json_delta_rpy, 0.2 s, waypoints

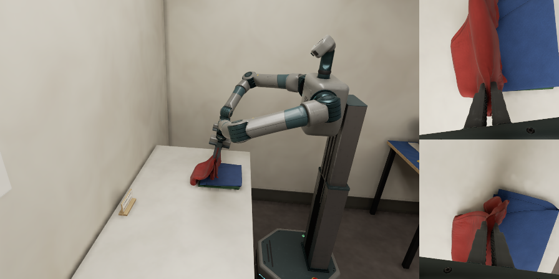R 616 -220 976, 18 11 -98, -98 0 -18, 9. L 619 -32 978, 19 -10 -98, -98 0 -19, 8. Base. Camera 513 1566 1869, 8 -90 -42, -99 -10 3

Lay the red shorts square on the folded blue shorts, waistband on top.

{"right": {"position": {"x": -24.0, "y": -0.4, "z": -17.2}, "rotation": {"roll": 0.1, "pitch": -0.3, "yaw": -0.2}, "grip": 0.04}, "left": {"position": {"x": -23.1, "y": 0.6, "z": -17.1}, "rotation": {"roll": 0.1, "pitch": 0.3, "yaw": 0.0}, "grip": 0.04}, "base": {"forward": -0.1, "left": 0.3, "turn_left": 0.0}}
